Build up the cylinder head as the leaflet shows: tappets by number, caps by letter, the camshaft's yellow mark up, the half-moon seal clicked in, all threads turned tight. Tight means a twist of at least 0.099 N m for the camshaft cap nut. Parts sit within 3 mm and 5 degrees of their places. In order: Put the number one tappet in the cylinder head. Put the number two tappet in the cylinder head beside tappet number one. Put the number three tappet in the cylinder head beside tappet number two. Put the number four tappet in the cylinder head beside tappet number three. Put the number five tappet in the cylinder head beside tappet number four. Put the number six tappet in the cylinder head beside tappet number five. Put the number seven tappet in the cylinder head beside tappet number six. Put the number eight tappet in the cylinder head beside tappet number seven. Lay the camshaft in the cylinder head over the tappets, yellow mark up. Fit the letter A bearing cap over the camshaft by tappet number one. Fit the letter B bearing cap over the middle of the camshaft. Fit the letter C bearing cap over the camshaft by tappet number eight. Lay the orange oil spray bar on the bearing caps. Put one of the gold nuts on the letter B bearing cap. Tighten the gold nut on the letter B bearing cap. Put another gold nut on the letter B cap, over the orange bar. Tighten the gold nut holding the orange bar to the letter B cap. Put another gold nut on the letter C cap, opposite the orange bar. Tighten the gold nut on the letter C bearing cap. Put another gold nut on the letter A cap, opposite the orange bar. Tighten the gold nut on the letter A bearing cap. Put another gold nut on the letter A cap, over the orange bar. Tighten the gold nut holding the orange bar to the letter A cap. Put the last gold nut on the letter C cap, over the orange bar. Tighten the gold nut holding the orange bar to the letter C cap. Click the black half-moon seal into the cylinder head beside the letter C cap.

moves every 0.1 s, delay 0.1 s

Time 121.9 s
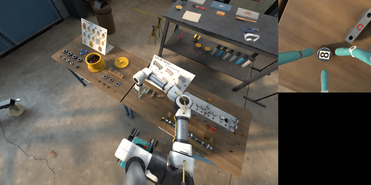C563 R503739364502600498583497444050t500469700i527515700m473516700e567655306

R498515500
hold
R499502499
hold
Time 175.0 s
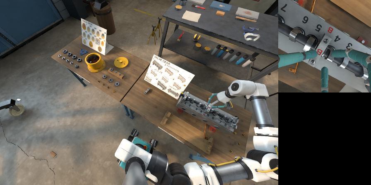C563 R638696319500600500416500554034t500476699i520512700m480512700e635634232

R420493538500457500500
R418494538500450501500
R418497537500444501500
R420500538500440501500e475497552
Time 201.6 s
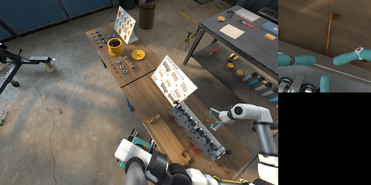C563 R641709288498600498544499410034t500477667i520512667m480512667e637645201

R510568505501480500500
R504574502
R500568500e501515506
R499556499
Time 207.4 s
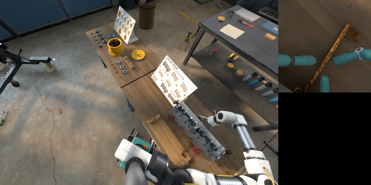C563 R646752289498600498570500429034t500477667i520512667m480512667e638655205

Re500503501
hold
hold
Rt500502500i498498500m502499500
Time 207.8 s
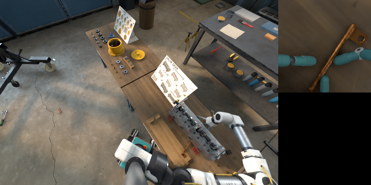C563 R646756290499600499570500429034t500477667i520512667m480512667e638656206

R499499499t500504500i496497500m504498500
hold
Rt500504501i496498501m504498501
Rt500504501i496498500m504498500
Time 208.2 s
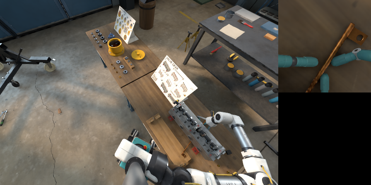C563 R646756290499600499570500429026t500481667i516510667m483510667e638656206

Rt500504501i496498500m504497500
Rt500505501i496497500m504497500
Rt500505500i496497500m504497500
Rt500505500i496497500m504498500
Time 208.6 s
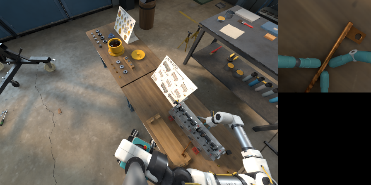C563 R646756290499600499570500429014t500487667i512507667m488507668e638656206

Rt500500501i496497500m505498500
Rt500499500i495497500m505497500
hold
Ri495497500m505496500
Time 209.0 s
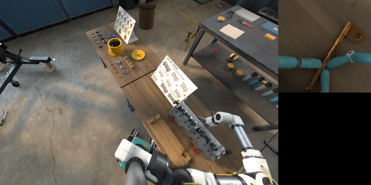C563 R646756290499600499570500429008t500488668i508505668m492506668e638656206

R498499500i495497499m505496499
Rt500503498i497497497m503497497
Rt500506497i494496495m506496495
Rt500509495i491494493m509495493
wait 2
Rt500508496
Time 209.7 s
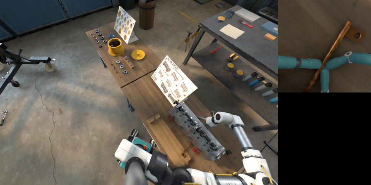C563 R646756289499600499570500429003t500488666i505504667m496504667e638656206

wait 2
R500492500
R502486503
R509485509
R515490516
R520495521
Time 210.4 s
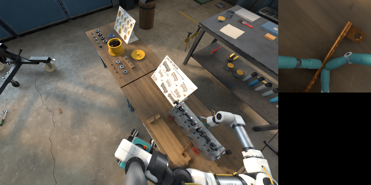C563 R647753290499600499570500429003t500488666i505504667m496504667e638656206

R521497523500501499500
R522497524
R521497524
R522498524
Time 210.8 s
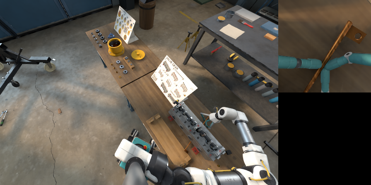C563 R654752297499600499570500428003t500488666i505504667m496504667e638656214

R522498523
R522498523
R522498523
R522498523
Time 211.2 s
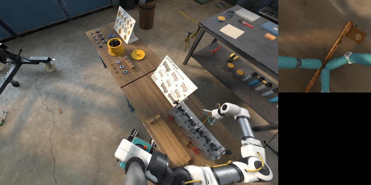C563 R661752305499600498570500428003t500488666i505504667m496504667e638657223

R521499522
R516504518
R511508513
R506508507
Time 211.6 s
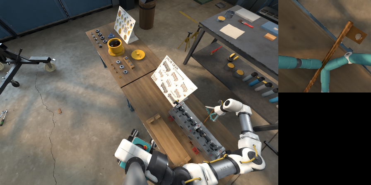C563 R668753311499600498570500428003t500488666i505504667m496504667e636659232

hold
hold
hold
hold
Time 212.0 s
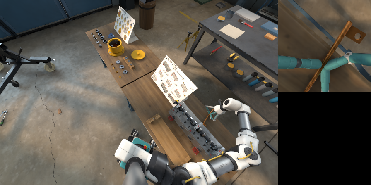C563 R671755314499600499570500428003t500488666i505504667m496504667e635660235

R498499499t500506496i494496495m506496495
Rt500499499i503501498m497500498
Rt500491500i512506500m488506500
Rt500489501i515508501m485508501
Rt500490502i513507502m486507502
Rt500496501i506503501m494503501
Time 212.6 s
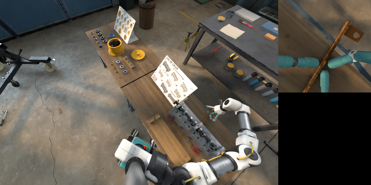C563 R671755314499600499570500428023t500480666i514509666m486509667e635660235

hold
hold
R498490498
R496477497
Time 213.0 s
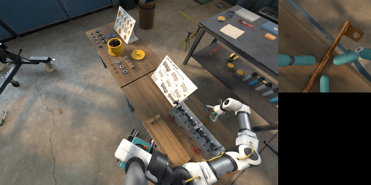C563 R671755314499600499570500428034t500476668i520512667m480512668e635660235

R486466487e505483479
R470463471e508479457
R454468453501500500500
R444475442501500500500
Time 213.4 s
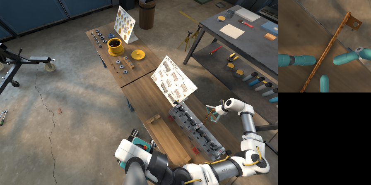C563 R666746309500600499570499428034t500476668i520512667m480512668e637656229

R447487445
R458501458500500500500
R472510474
hold
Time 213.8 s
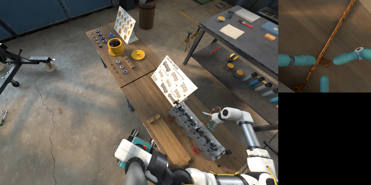C563 R650742293501600501570500428034t500476668i520512667m480512668e638653207

hold
hold
hold
hold
R497512501
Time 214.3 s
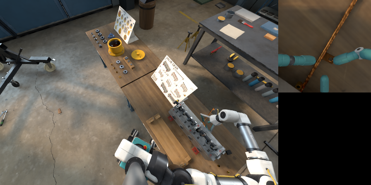C563 R648745291500600500570500428034t500476668i520512667m480512668e638653204

R495524503500499501500
R494533503
R496531503
R497521501
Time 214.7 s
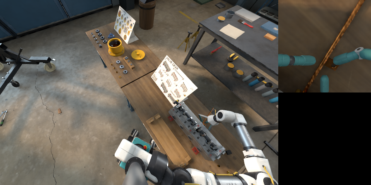C563 R647752292499600500570500429034t500476668i520512667m480512668e638655206

hold
hold
hold
Rt500502501i498499500m503499500
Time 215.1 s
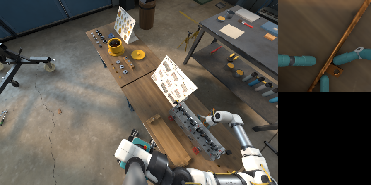C563 R647756293499600500570501429034t500477667i520512667m480512668e638657208

Rt500504501i496498500m504498500
Rm504497500
Rt500504500i496497500m504497500
Rt500504500i496497500m504497500
Rt500504500i496498500m505497500
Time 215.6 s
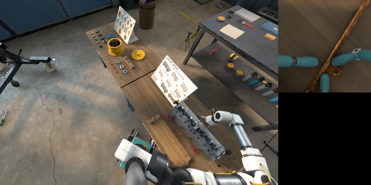C563 R647756293499600500570501429025t500481667i516510667m484509668e638657208

R499500499t500504501i496498500m504498500
Rt500504501i500501500m501500500
Rt500504501i500501500
Rt500505500
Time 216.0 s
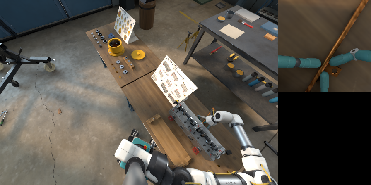C563 R647756293499600500570501429018t500487667i515508668m486508668e638657208

Rt500504501
Rt500500501
Rt500507495i489493493m511493493
Rt500515488i479487485m521487485
Rt500521483i471484478m528484478
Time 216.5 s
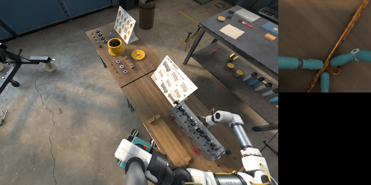C563 R647756293499600500570501429016t500491667i515509668m486508668e638657208

R499500499t500519486i471486480m528485479
Rt500517489m529485480
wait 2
R499496499t500517490m529486480
R499494499
R499491499
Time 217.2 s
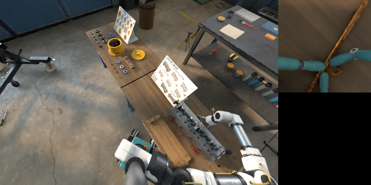C563 R647756292499600500570500429013t500494663i515507666m486507667e638657208

R499489500t500516490i470487479m529486478
R499488500
R499489500
R498491500
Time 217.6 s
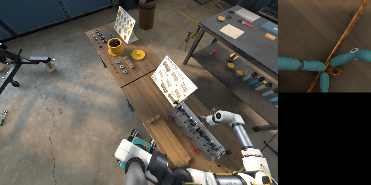C563 R647754292499600500570501429012t500494663i515507667m486507667e638656207

hold
hold
Rt500515491m530487478
hold
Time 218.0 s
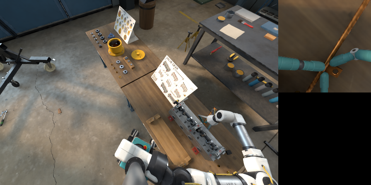C563 R646752292499600500570501429012t500494663i515507667m486507667e638656207

Ri469487478
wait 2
R502498509t500514492i469488478
R505498518500499500500
R508498528
R510498532500498499500
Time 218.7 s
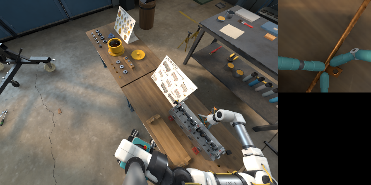C563 R647752295499600500570501429012t500494664i515507667m486507667e638656209

R510498534500498499500t500513493m531487477
R511497534500498499500
R510498532500498499500
R508498528
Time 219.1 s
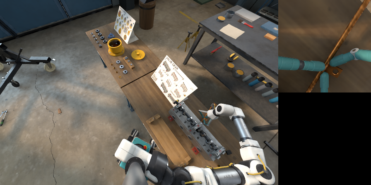C563 R651752305499600500572500430012t500494664i515507667m486507667e638657220

R504501518
R502504509t500512494i469489478m531488477
R500508502
R499508500
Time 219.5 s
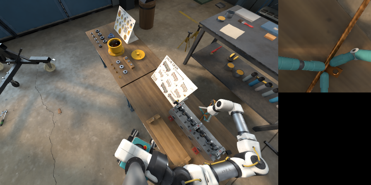C563 R654753312500600499573500431012t500494664i515507667m486507667e637658227

R498506500
R499502500
R503499502
R507498504t500511495i468489477m531488476
